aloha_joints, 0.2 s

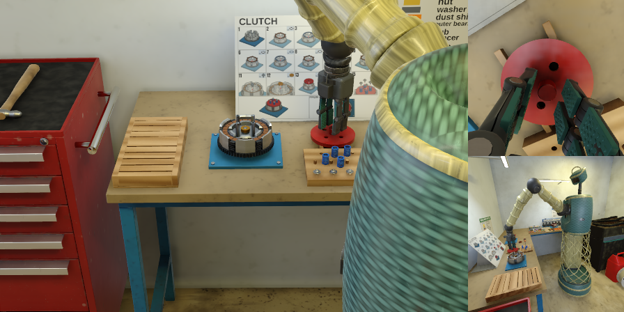R joints 121 28 -57 103 63 -41 6, 380 -812 54, 1 1 -100, -90 44 0, 34. Torso joints 726. Base. Camera 103 688 895, 30 -80 -53, -94 -34 -3
[2.116, 0.491, -0.997, 1.796, 1.107, -0.722, 0.108, 0.30, 0.726, 0.000, 0.000, 0.000]

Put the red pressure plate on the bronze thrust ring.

[2.108, 0.507, -0.981, 1.791, 1.114, -0.704, 0.100, 0.30, 0.726, 0.000, 0.000, 0.000]
